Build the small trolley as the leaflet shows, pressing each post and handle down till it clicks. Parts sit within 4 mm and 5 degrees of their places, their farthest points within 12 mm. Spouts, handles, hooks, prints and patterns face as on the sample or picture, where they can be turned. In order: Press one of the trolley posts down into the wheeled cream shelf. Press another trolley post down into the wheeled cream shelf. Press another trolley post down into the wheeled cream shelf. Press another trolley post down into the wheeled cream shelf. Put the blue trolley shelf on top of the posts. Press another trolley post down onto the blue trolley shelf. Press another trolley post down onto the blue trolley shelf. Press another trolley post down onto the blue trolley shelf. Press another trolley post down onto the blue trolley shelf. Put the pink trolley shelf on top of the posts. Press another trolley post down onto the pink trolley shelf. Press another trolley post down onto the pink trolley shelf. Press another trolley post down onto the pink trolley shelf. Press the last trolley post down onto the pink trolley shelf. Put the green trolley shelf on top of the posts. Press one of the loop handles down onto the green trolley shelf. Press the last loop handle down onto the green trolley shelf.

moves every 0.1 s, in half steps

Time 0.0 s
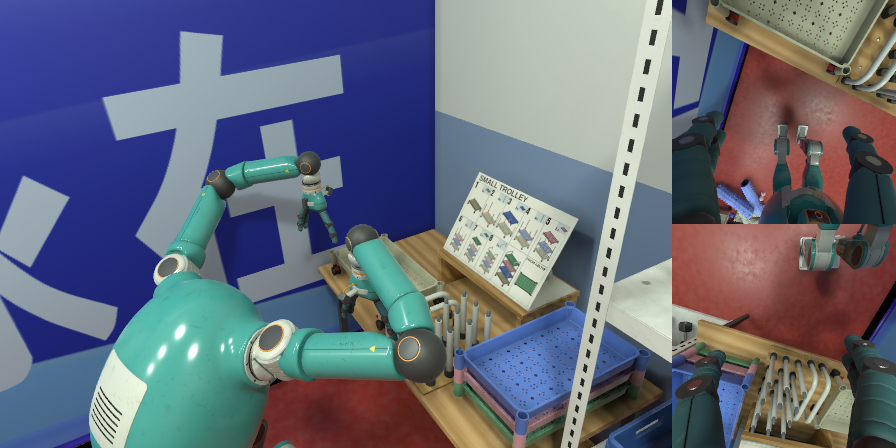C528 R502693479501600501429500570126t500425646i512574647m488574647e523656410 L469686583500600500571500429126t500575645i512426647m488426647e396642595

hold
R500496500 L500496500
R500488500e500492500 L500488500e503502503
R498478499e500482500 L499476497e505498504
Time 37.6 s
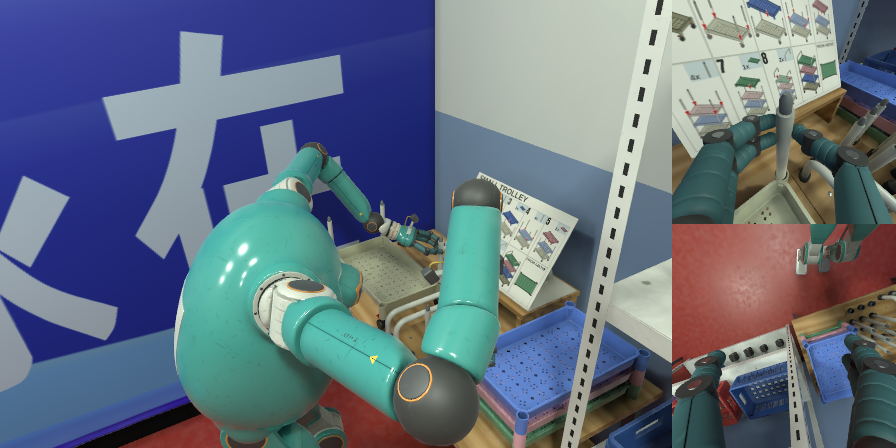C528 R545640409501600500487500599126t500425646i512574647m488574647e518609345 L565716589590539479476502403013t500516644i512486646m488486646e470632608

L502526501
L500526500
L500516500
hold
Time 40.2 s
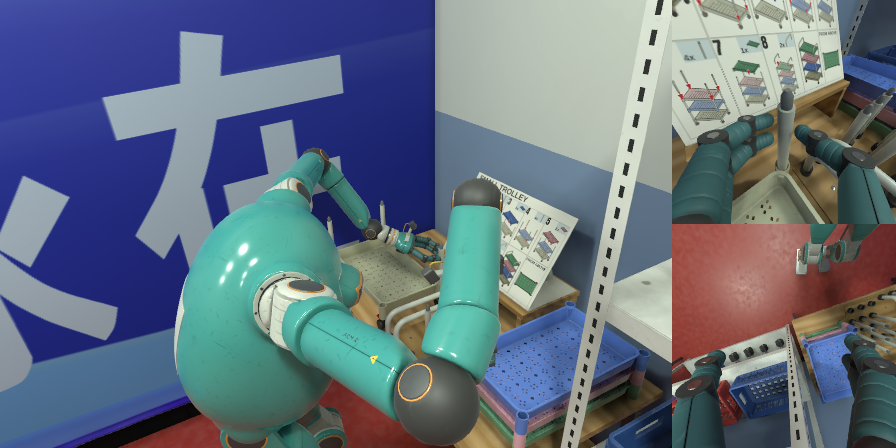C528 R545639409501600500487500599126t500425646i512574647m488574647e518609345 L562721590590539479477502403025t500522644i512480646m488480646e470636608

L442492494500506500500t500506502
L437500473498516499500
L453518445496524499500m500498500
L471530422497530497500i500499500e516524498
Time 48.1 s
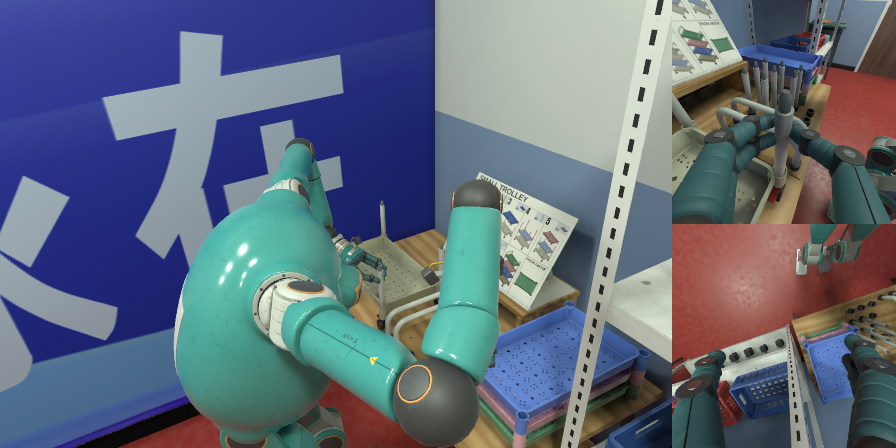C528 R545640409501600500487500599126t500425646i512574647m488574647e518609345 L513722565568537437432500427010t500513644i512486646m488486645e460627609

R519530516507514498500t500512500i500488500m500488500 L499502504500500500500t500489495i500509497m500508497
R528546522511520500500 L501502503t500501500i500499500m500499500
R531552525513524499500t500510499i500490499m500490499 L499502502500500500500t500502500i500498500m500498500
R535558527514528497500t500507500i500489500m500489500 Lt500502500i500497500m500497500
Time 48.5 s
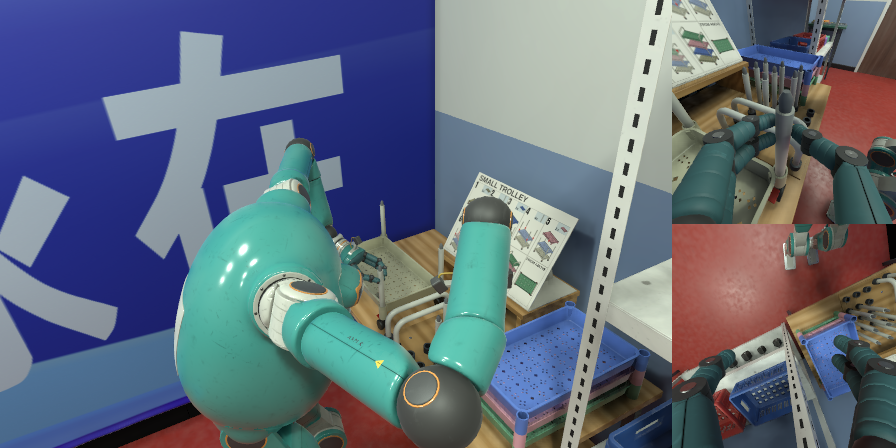C528 R550649413502600507500493600106t500438646i512561647m488561647e519612344 L513722565568536437432500427015t500516645i512484647m488484646e460627609

R533556526514526497500t500506500i500489500m500489500 Lt500503500i500496500m500496500
R519536516509516499500t500506500i500488500m500488500 Lt500509500i500491500m500491501
R507512505503506499500t500506500i500489500m500489500 Li500493500m500493501
Rt500507500i500488500m500488500 Li500495500
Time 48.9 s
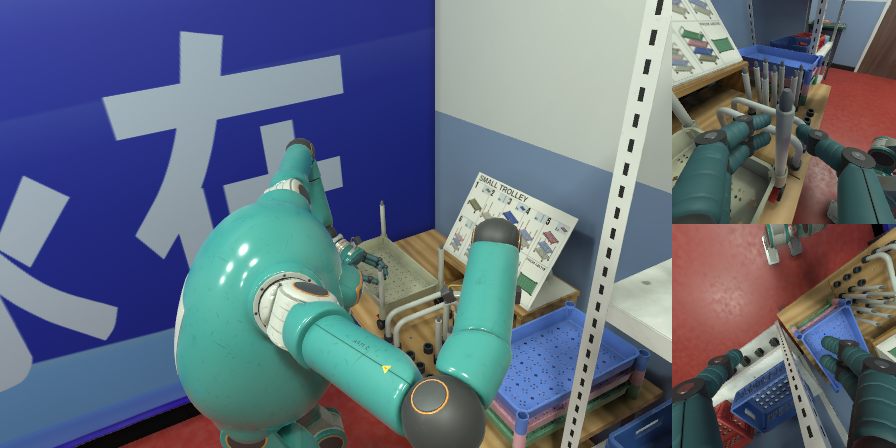C528 R555656417504599513513486598085t500445646i512547647m488547647e520616344 L513722565568536437432500427029t500523645i512477647m488477646e460627609

Rt500508500i500488500m500488500
R500500500t500509500i500488500m500488500 Lt500501501
Rt500509500i500488500m500488500
Rt500509500i500488500m500488500
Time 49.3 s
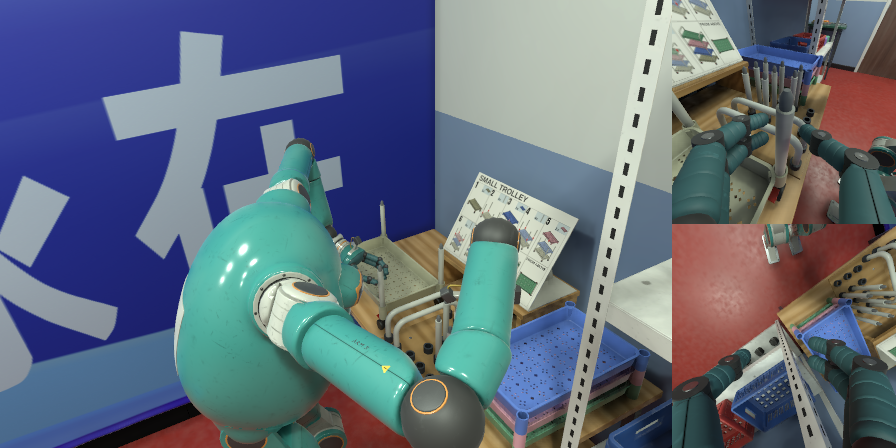C528 R555656417504599513513486598060t500456646i512533647m488533647e519616344 L513722565568536437432500427033t500526646i512475647m488475646e460627609

Rt500509500i500495500m500495500
R505508504503504499500t500512500i500495500m500495500e498498499 L496498505t500499500i500501500m500501500
R518530515507514498500t500512500e504506501 L479490520
R529550524513524499500t500502499 L463476535
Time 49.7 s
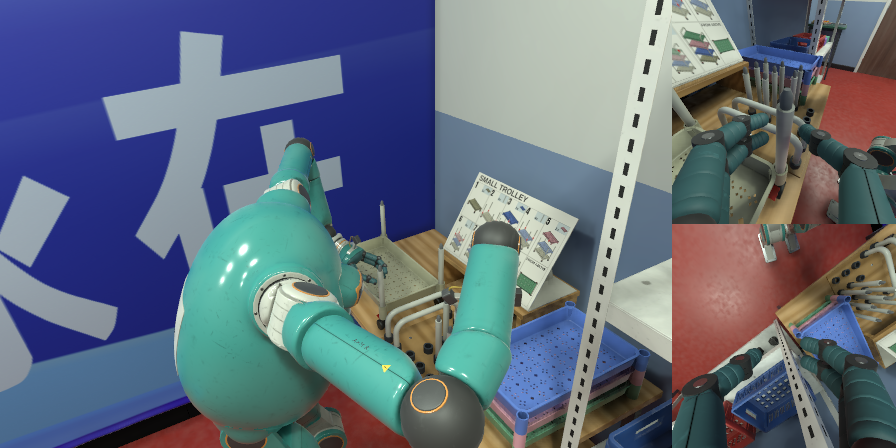C528 R557659418506599515517484597040t500469646i512525647m488525647e520616344 L511721567568536437432500427032t500525646i512476647m488476646e459626609

R535558527515530500500t500513496i500488497m500488497 L457450539
R535558527516530498500t500505500i500499500m500499500 L469428531
R535556527516530498500t500512497i500492497m500492497 L498418506
R534552528514530497500t500499502i500505501m500505501 L534422479498502499500
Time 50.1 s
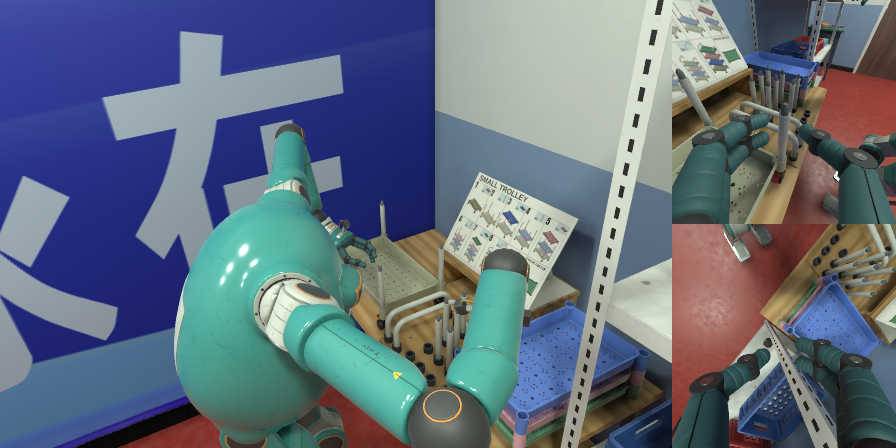C528 R564671424511596525538473589025t500477644i512519646m488519646e522622345 L505708573568537437432500427032t500525646i512476647m488476646e453612607

R534552528513528499500 L564446457497504501500
R534552528515528500500t500496502 L583470447
R535550527516530498500 L592480441497502501500
R532548528514530497500 L590482441499504502500
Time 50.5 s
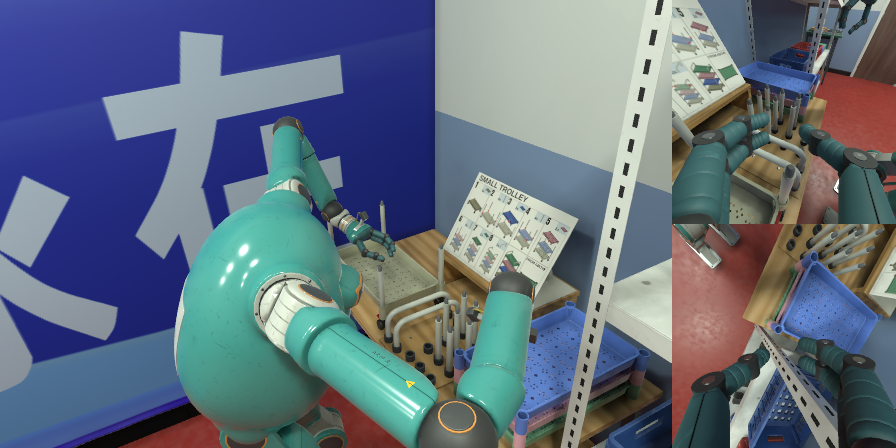C528 R572682430518593532555464575031t500476646i512523646m488523646e525630347 L522699562567536435431498428032t500525646i512476647m488476646e454609606

R532546528513530499500 L587484442499504504500
R534542528515530500500 L590484441
R534542528515530500500 L592484441499500504500
R532542528515530500500 L590486441500500504500
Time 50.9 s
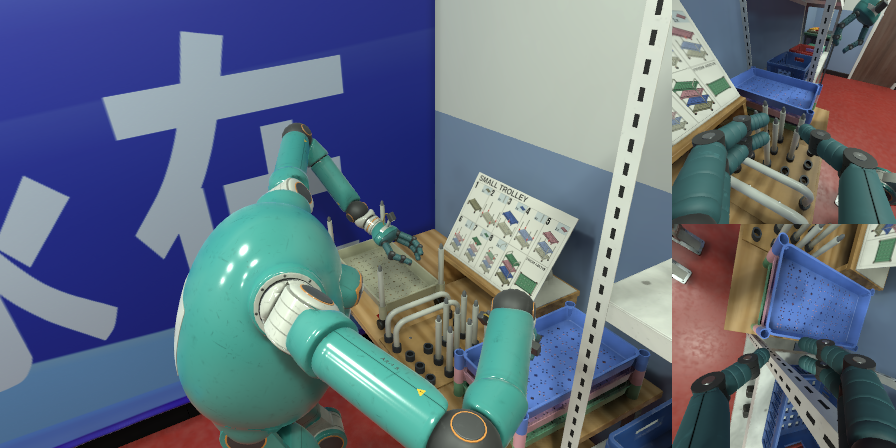C528 R579691437525589537570457557031t500476646i512524647m488524647e528638350 L541696549565537433429496429032t500525646i512476647m488476646e460615607

R532538528515528500500 L591486443500500504500e557536503
R532534528514528501500 L591486443500500504500
R532532528513530501500 L591486443500498506500
R530538529513530501500 L589494443501496509500
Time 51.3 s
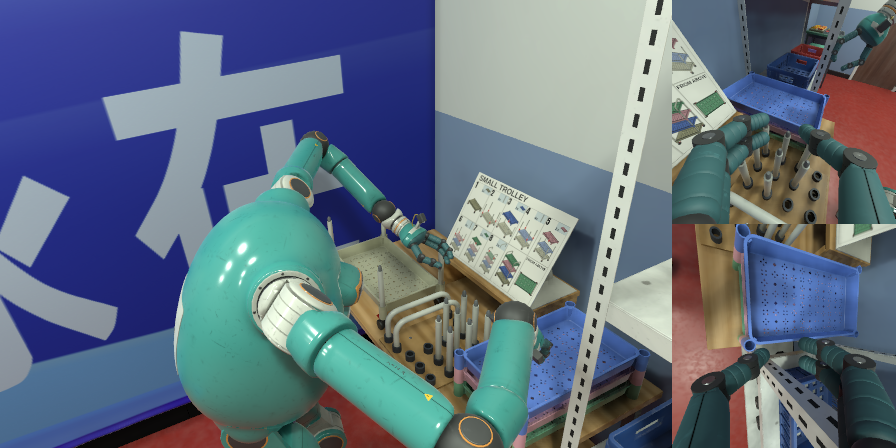C528 R586699443533586539581453536031t500476646i512524647m488524647e530646354 L560693537563540433430493429032t500525646i512476647m488476646e474624607

R533524530514530501500 L591488443502496507500
R532520528514530501500 L592490441501494509500
R532518528514530501500 L591494443502492512500
R531516530514528503500 L590498445505488515500
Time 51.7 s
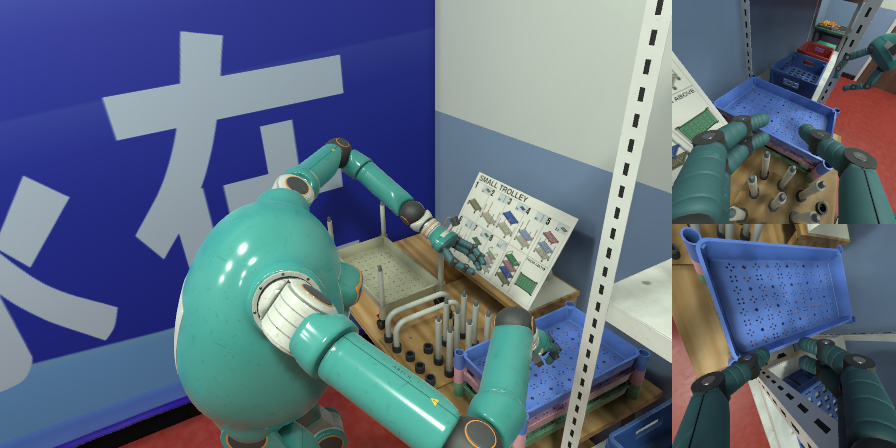C528 R594704449541582540587451512031t500476646i512524647m488524647e533654360 L580692524563545436433489426032t500525646i512476647m488476646e492628601

R531508530514528503500e517524528 L584502449507482520500
R530502529516528504500 L573510458508478523500
R528496528515530506500 L551516473509476525500
R528490526515530506500 L531516486510474523500
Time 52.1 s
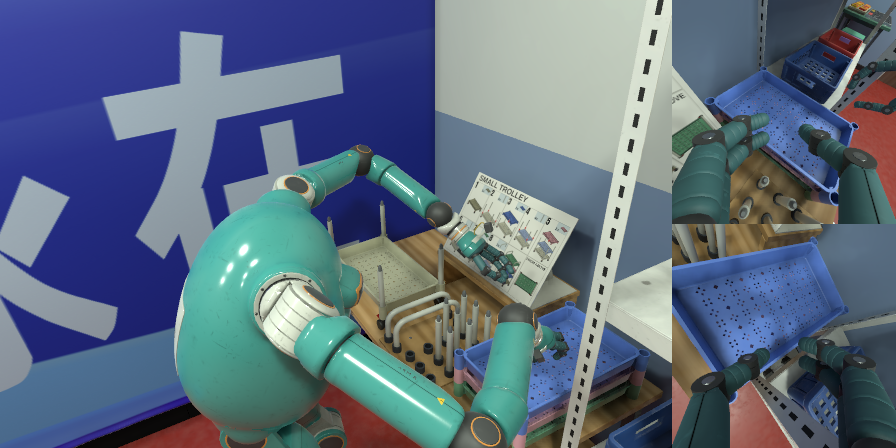C528 R600705455546579540588455488031t500476646i512524647m488524647e536659367 L596694515563558448447483417032t500525646i512476647m488476646e507632592

R527490525513528505500 L514524497512472524500
R527488524512528507500 L506526500512472524500
R528484522514528508500 L504522500510474523500
R529486520515528506500 L504522500510474523500
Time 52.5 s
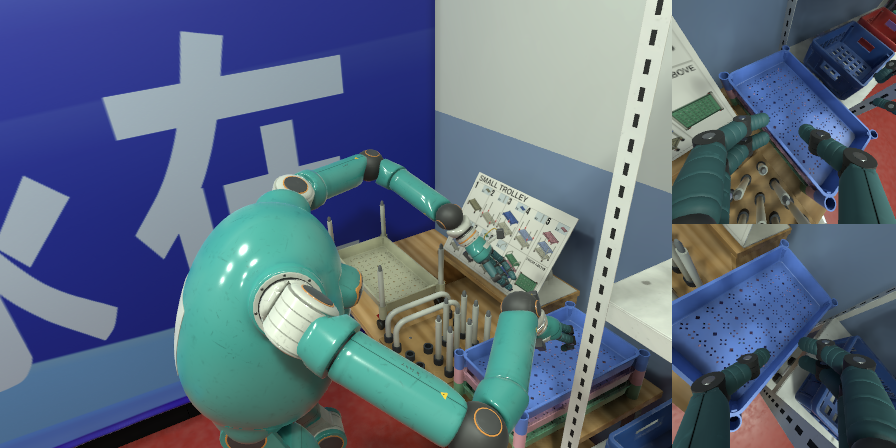C528 R606702460550578538586462465031t500476646i512524647m488524647e539662374 L598699515560573466468483407032t500525646i512476647m488476646e514635587

R528490517515528506500 L506520500513472522500
R528492515513530505500 L505518498513472522500e539492462
R530494512513530505500 L508514497511472521500
R529496509513530505500 L509512495511470521500
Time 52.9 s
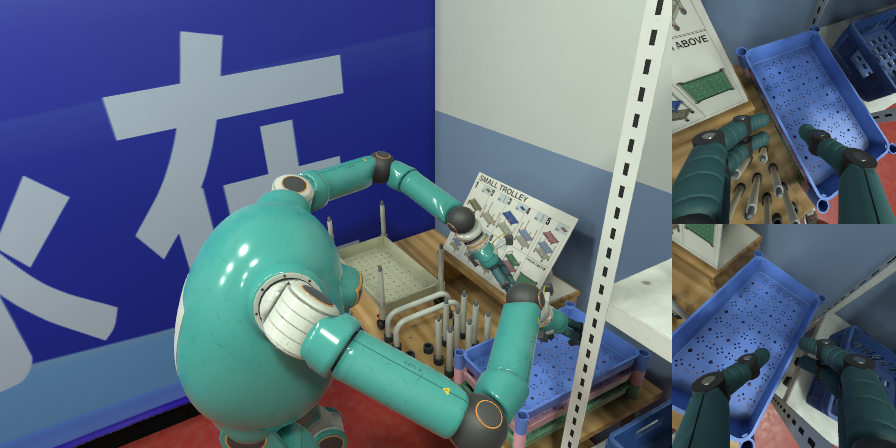C528 R613700463555576534577470443031t500476646i512524647m488524647e541665380 L599703515552584484490487401032t500525646i512476647m488476646e521634579

R529498507513528505500 L512508492512470520500
R531502504513528505500e505504526 L513506490512470520500
R530506499514530503500e504504523 L515504489512470520500
R532508495514530503500 L516502487512472518500
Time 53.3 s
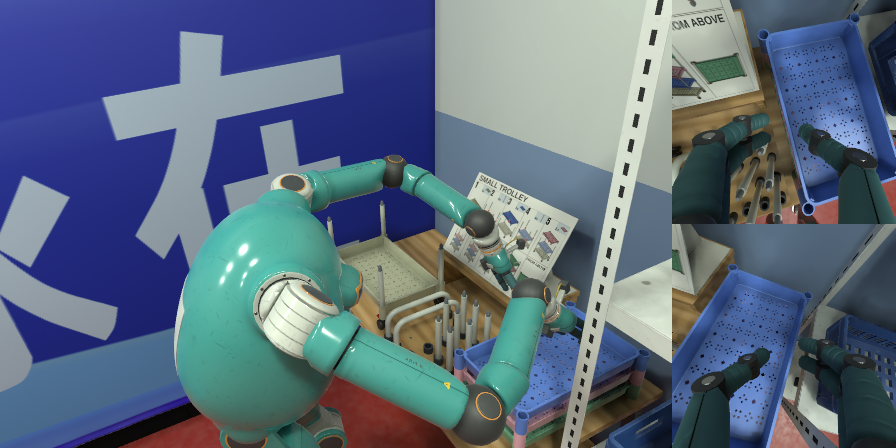C528 R619700464559575530564480426031t500476646i512524647m488524647e542667386 L601705513540592502514496401032t500525646i512476647m488476646e530633567

R529514492511528504500 L513502488511474517500
R527512491509526504500 L513498488509476514500
R523512492508522501500 L513498490508480512500
R519512490508518501500 L511498489507482509500
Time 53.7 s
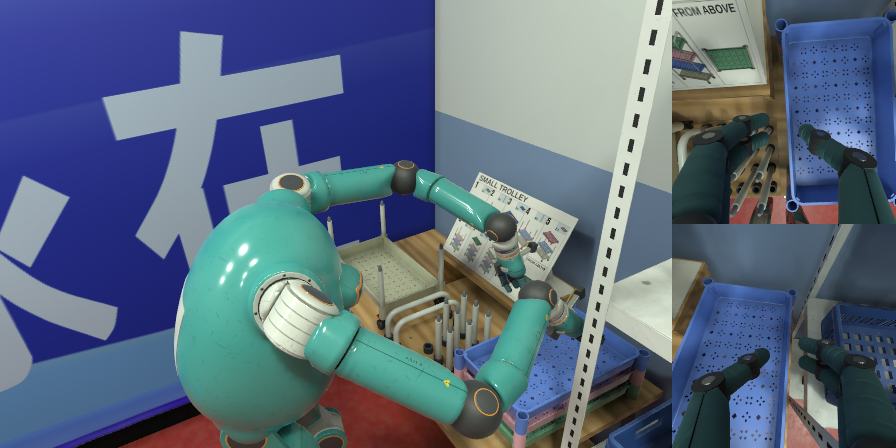C528 R625703462562575524549488413031t500476646i512524647m488524647e542669390 L604705511528595514531505405032t500525646i512476647m488476646e535633554

R517512489506516500500 L510498491507484509500
R514510491504514500500 L510498491506486507500
R509506495504508501500 L506498496505492504500
R503502499
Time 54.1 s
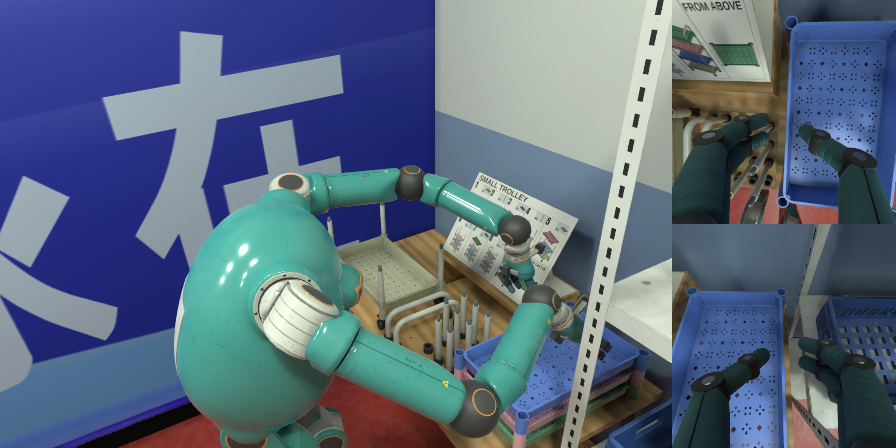C528 R628705460563574521540492409031t500476646i512524647m488524647e541671392 L605705510521595521540511409032t500525646i512476647m488476646e538634546

R500498500500500500500
R500500500
hold
hold
R502522501 L502524501
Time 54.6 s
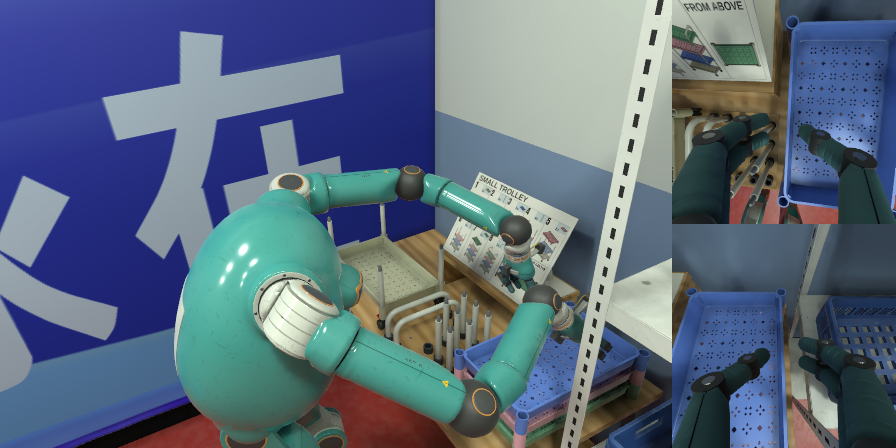C528 R628705460563574521540492409031t500476646i512524647m488524647e541670392 L605705510521595521540511409032t500525646i512476647m488476646e538634546

R502548501 L504550500
R502572501 L504574500500498500500
R504580500e488524515 L504584500
R504582501e489524517 L503586499
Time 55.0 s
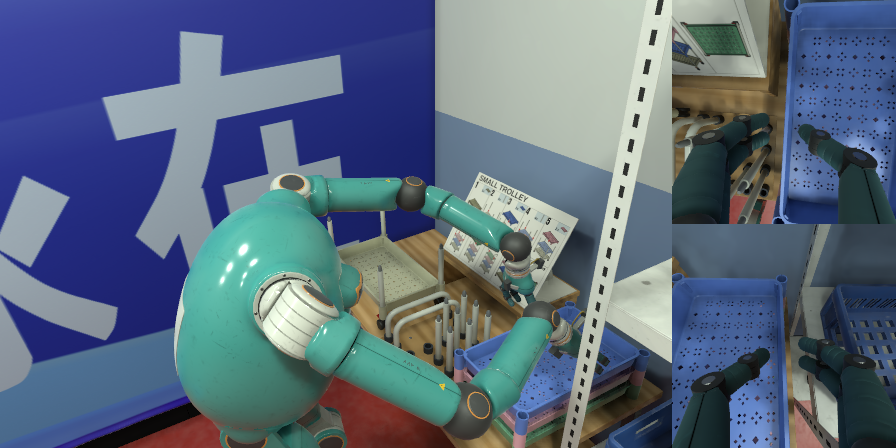C528 R629719460563575521540492409031t500476646i512524647m488524647e539675395 L606719510521595521541511409032t500525646i512476647m488476646e538642542

R503578499t500503500i500497500m500497500e488524519 L503582499t500497500i500504500m500503500
R500570500t500508498i500494499m500494499e488522519 L503572499t500491497i500506498m500506498
R500560500t500504500i500497500m500497500e491516518 L503562499t500496500i500503500m500503500
R500550500t500507498i500495499m500495499 L500552500t500494498i500504499m500504499
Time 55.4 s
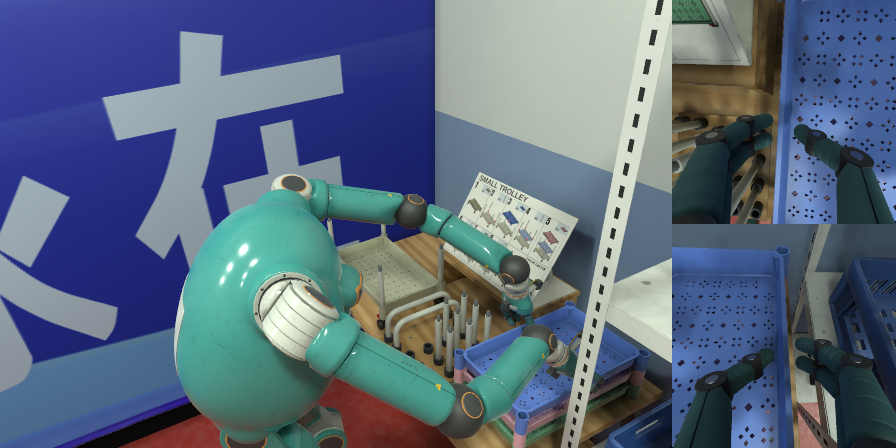C528 R629734460563574521540492409022t500481645i512520646m488520646e537680399 L606735509521595521541512409022t500519644i512480646m488480646e536651536

R501538498t500516494i500488496m500488496 L500542500t500486495i500512497m500511497
R500522500t500503501i500496501m500496501 L500522500t500497501i500504501m500503501
R500512500t500500502i500498501m500498501 L500510500498500499500t500500503i500502502m500501502
Rt500492503i500504502m500500502 L500502500t500502503i500495501m500501502
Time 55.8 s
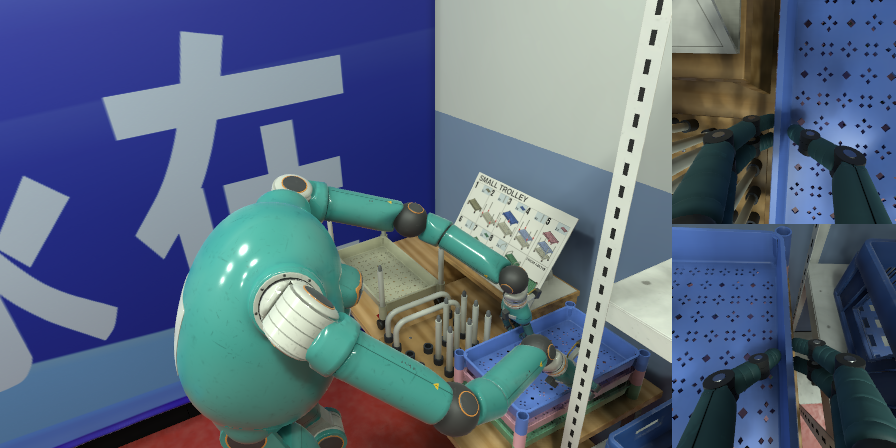C528 R630739460563574521540492409010t500487644i512515646m488514646e536681401 L606741510521595521541511409011t500514645i512485646m488485646e535655533

R500500500t500495501m500496501 Lt500497501i500496500m500504501
Lt500495500m500505500
Ri500502500m500495500 Lt500495500m500505500
Rm500494500 Lt500495500m500506500
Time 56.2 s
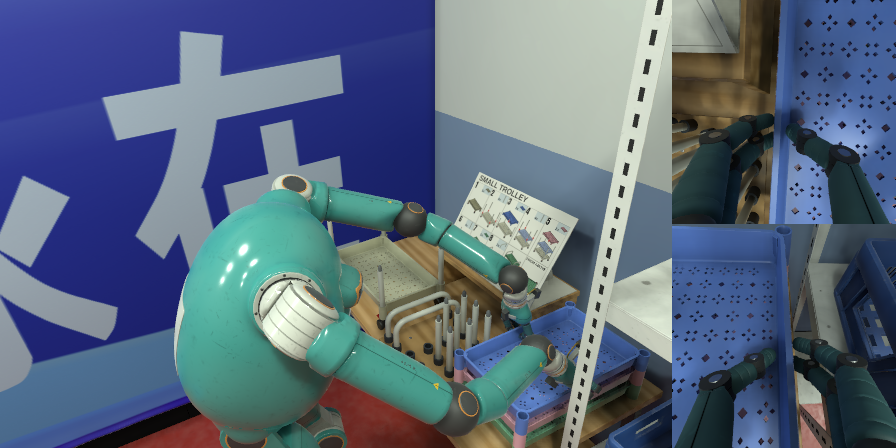C528 R630739460563574521540492409015t500482645i512518647m488510647e536681401 L606741510521596521541511409008t500510646i512482647m488489647e535655533

Rm500494500 Lt500500499m500506500
Rt500510497i500492498m500493497 Lt500485492i500512496m500512494
Rt500525488i500480492m500482490 Lt500471481i500523490m500523486
Rt500536477i500470485m500473482 Lt500463471i500530484m500532479
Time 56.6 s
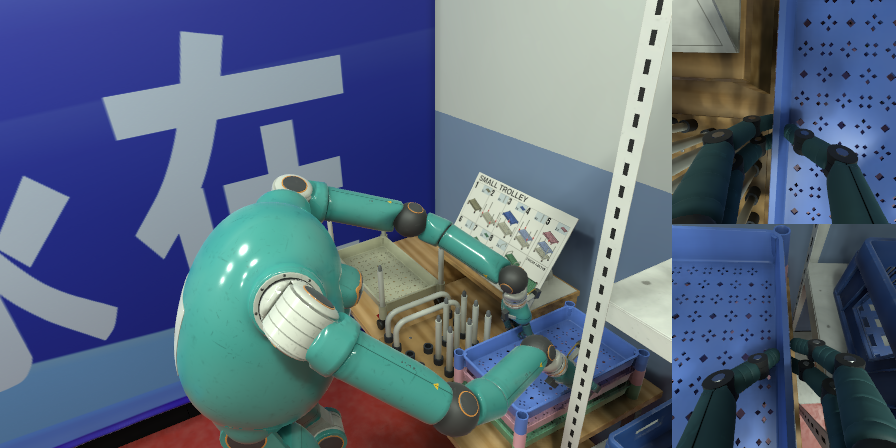C528 R630740460563575521540492409002t500489643i512511645m488505646e536681401 L606741510521596521541511409000t500507644i512487645m488491647e535655533

Rm500473482 Lt500465473i500526486m500532479
Rt500528482i500478489m500474484 Lt500466474m500533479
Rt500531479i500475487m500471482
R500490500t500532478i500474486m500470481 L500492500t500467475
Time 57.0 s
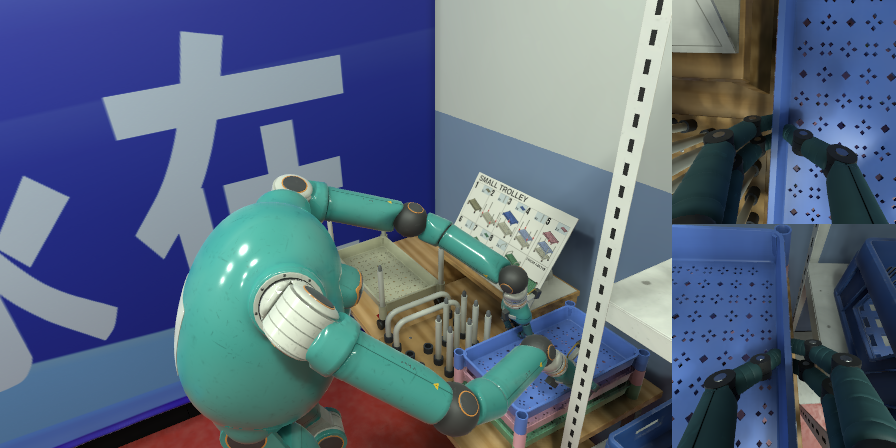C528 R630739460563575521540492409000t500491643i512510644m488504645e536681401 L606741509521596521541511409000t500505643i512488644m488491647e535655533

R500476500 L500476500
R494456498500502500500 L496454499
R487436495 L490436498502502501500
R474426490500504500500e500488457 L479426494502504501500
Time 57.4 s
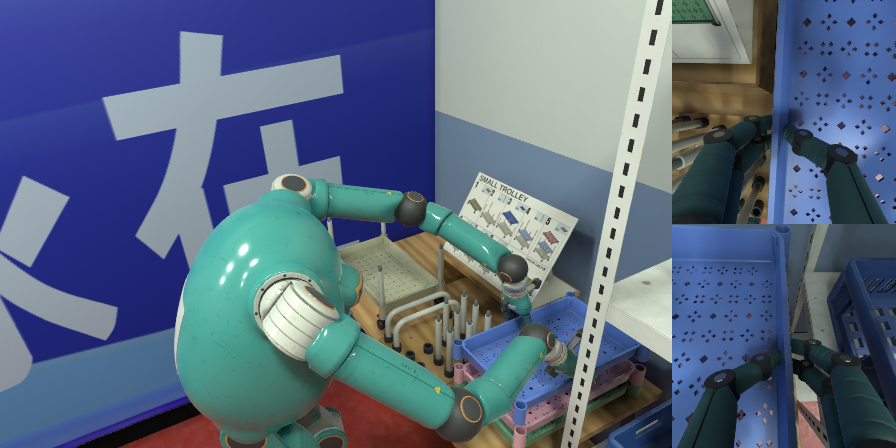C528 R628729459564574520539492408000t500491643i512510644m488504645e536680397 L605730509522595521539511409000t500505643i512488644m488491647e537649538

R455422484500506500500e494490448 L465422491500506500500
R439424480500508500500e489496446 L452422490500508500500
R431422479500508500500e487496450 L444422489499508502500
R429424483500508500500e489494457 L440426489501506503500
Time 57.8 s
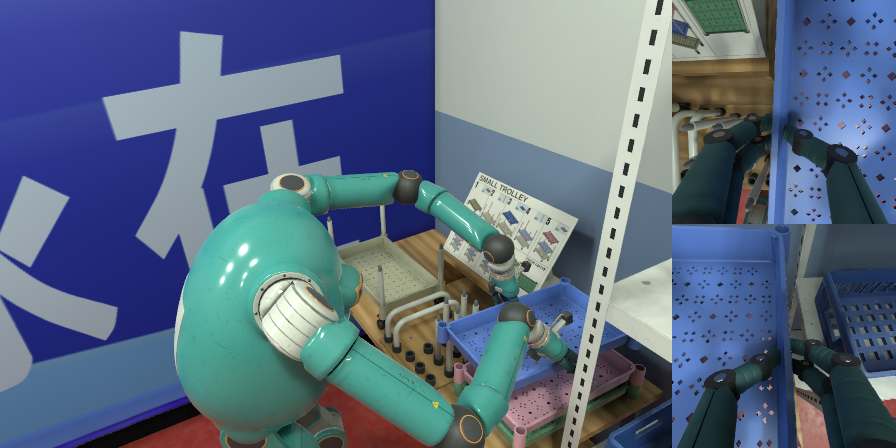C528 R615712456565574517534492406000t500491643i512509644m488504645e534679386 L595713506523595519534510407000t500505643i512488644m488491647e536638550

R430424486 L436424492501504503500
R430428492499502502500 L432428497
R430428498 L428428502
R434432509499496502500 L423432511500494500500
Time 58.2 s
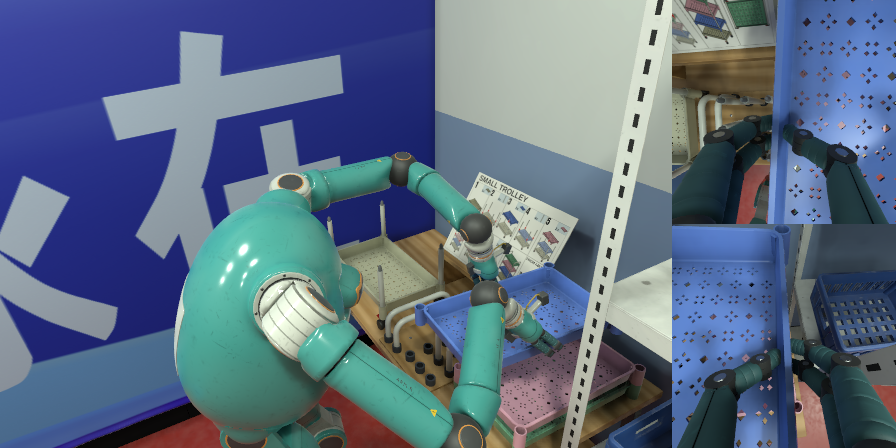C528 R600696455565574516533492406000t500490643i512509644m488504645e533677380 L580698506523595519533511406000t500506643i512488644m488491646e534628559

R437438523498490499500e513482501 L415438518500488500500
R443444536498484499500e518482509 L410446527501482503500t500467476m500533478
R448450546499478502500e521484519 L407452534501478503500
R453460559499472502500e521486528 L407462541501472503500
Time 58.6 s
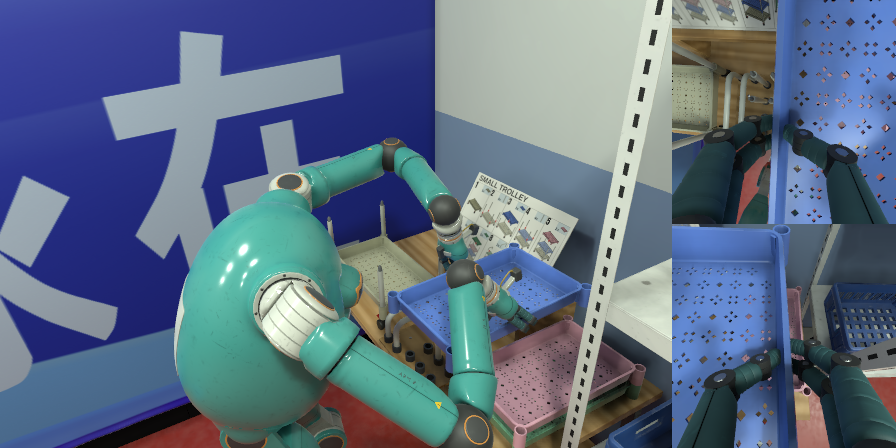C528 R587685464562574525545492411000t500490643i512509644m488504645e536674382 L561686511521595522545510411000t500506643i512488644m488491646e528621569

R461468571500468500500e523486535 L408470543501466503500
R472480577500466500500e521488538 L413482545501464503500
R481492581500466500500e518492541 L425492544501464503500
R489496584500466500500e517492543 L435500541501464503500
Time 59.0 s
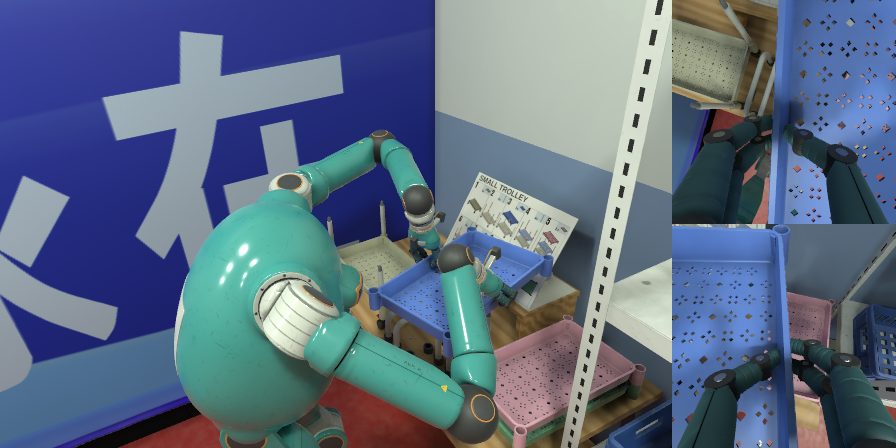C528 R581681480555574539565491425000t500490643i512509644m488504645e540671390 L544682520515595526566510426000t500506643i512488644m488491646e522617577

R491502584499464502500e515492544 L439504540501464503500
R492506587500464500500e514492546 L443506540501464503500
R493508588500464500500 L449508538501464503500
R495514588500464500500 L454514536501464503500
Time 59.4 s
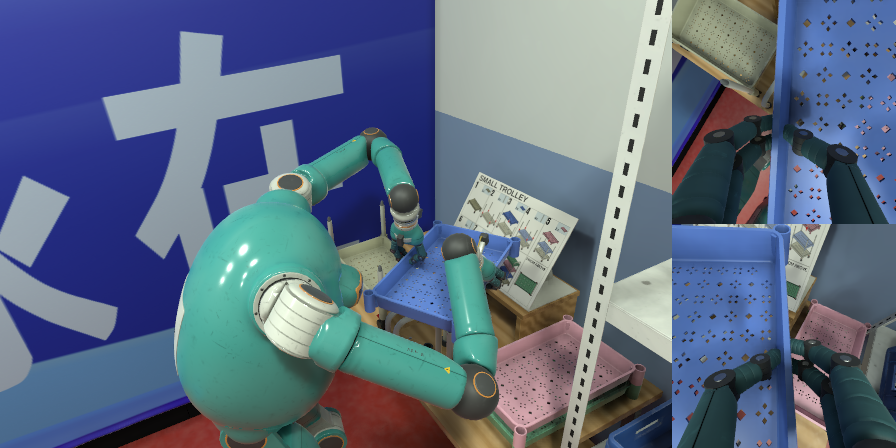C528 R579683499542575551583492444000t500490643i512509644m488504645e543670400 L533684528507595529583511445000t500506643i512488644m488491646e516617584

R496514591500466500500 L458516535500464500500
R496516593500466500500 L460518536500464500500
R493516594501466498500 L463518535499466502500
R493516590501468498500e504484562 L466518532501468503500
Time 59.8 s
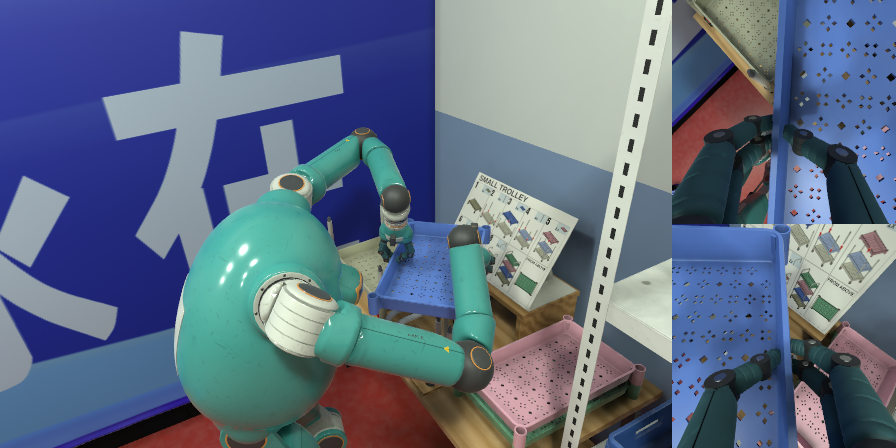C528 R577686519529575560594491466000t500490643i512509644m488504645e545668413 L525687536500596529594510467000t500506643i512488644m488491646e509618590

R493516583500470500500e503480559 L471518530501470503500t500468477i500526486m500534477
R496514569500474500500e500484554 L480516524499474502500
R497512551503482499500e497490540 L486512518499482502500
R500508532503490499500e497494525 L491508512499488502500
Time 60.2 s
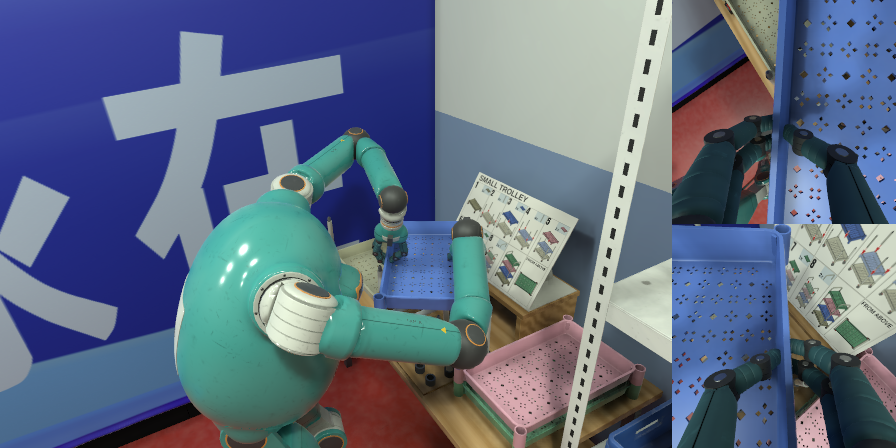C528 R575689532518575564598492482000t500490643i512509644m488504645e545665424 L521690541495595529598511483000t500506643i512488644m488491646e504619594

hold
R503502503
hold
hold
B501501503
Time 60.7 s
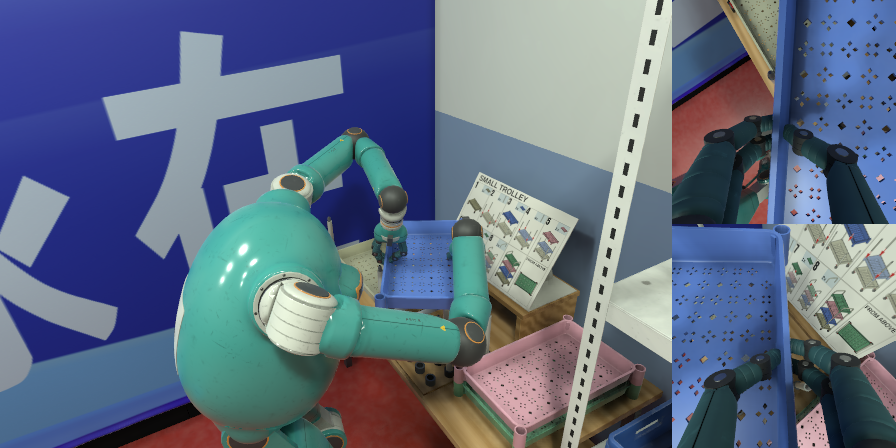C528 R575689533518574564598492483000t500490643i512509644m488504645e545665426 L521690541494596529598511484000t500506643i512488644m488491646e503619594

B503504513
B506507526
Rm500470479 B510511540
L499502502 B513515551
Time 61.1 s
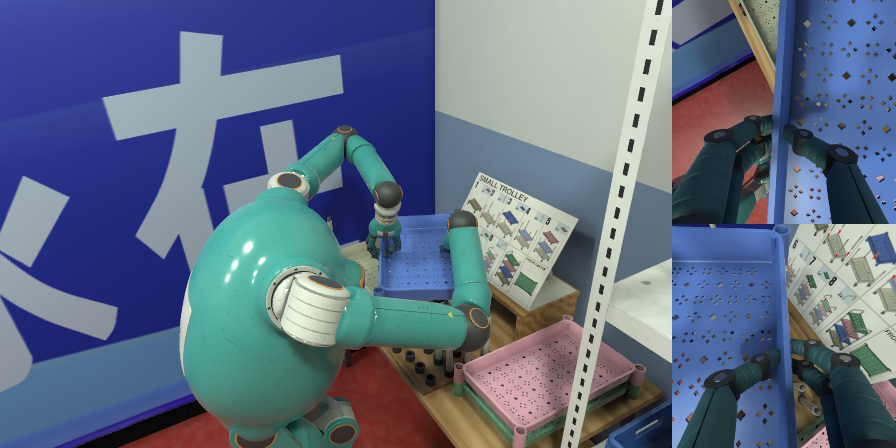C528 R571689548512574566599492492000t500490643i512509644m488504645e549665435 L516690551492595528599511493000t500506643i512488644m488491646e496619601

B515518561
B517520569
B518522574
B518523576
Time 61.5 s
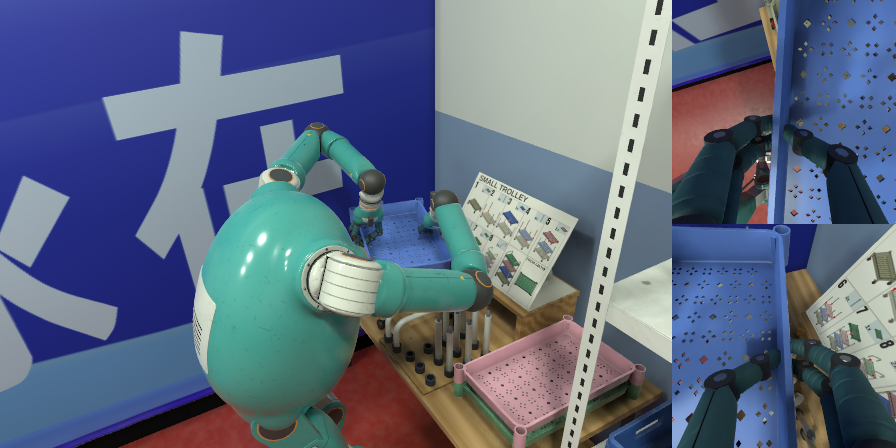C528 R557689581498574567599492512000t500490643i512509644m488504645e559665465 L503690573486596526598511514000t500506643i512488644m488491646e474619617

B518522575
B517521572
B516519565
Lt500468478m500535476 B514517558
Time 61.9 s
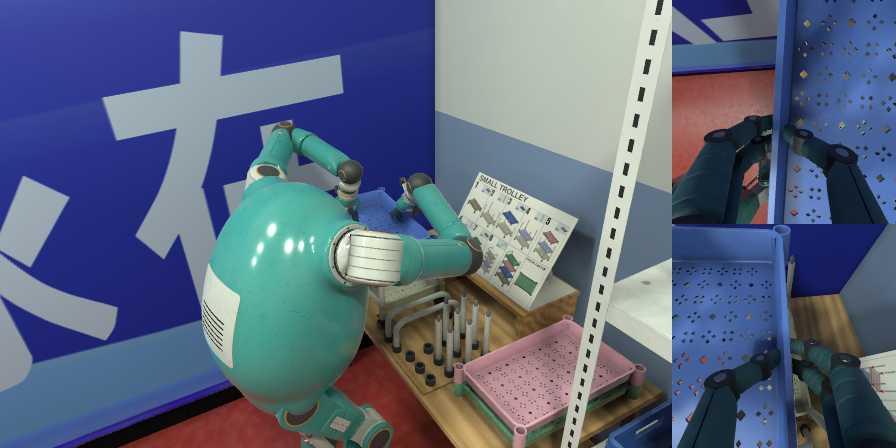C528 R537689610484574565594492532000t500490643i512509644m488504645e563665498 L486690591481596522594511534000t500506643i512488644m488491646e447619628

R504498501500500500500 B512514547
B509510535
B505506522
hold
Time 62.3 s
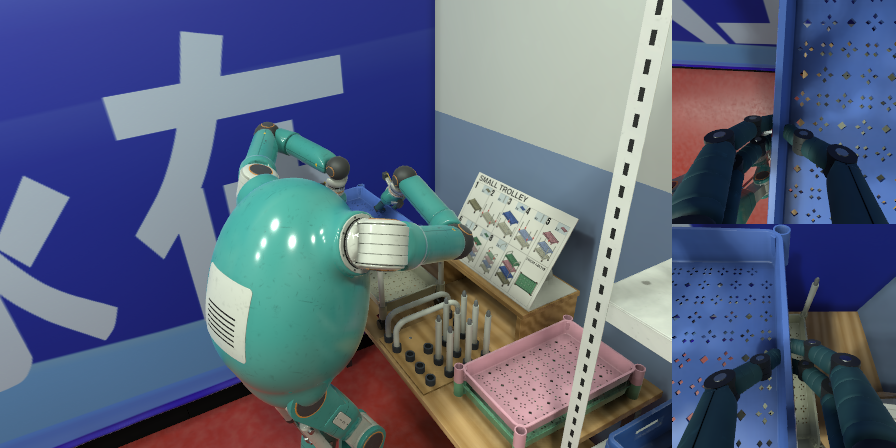C528 R526689622478575563591492541000t500490643i512509644m488504645e562664516 L477690598479596520590511542000t500506644i512488644m488491646e433619632

hold
hold
hold
hold
